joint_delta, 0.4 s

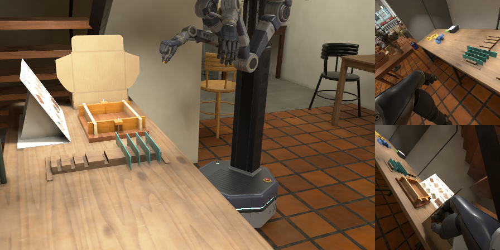R joints 7 -37 19 142 29 -44 -25, 350 -284 983, 45 -11 -88, 89 -1 46, 2, tips 15 35 124, 16 58 125, 7 45 62, -10 43 56, -22 42 51. L joints -12 46 6 98 -28 -110 35, 551 192 1073, 9 -12 -99, -74 -67 1, 96, tips 15 12 123, 21 -106 124, 4 -106 125, -13 -107 122, -28 -104 102. Torso joints 623. Base. Camera 1843 1000 1328, -75 -57 -34, -61 79 3

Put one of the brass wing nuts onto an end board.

R499498507500509501496499t501511497i502488496m500500501r500500500l500500500 L498500499502498497501500 B557586501
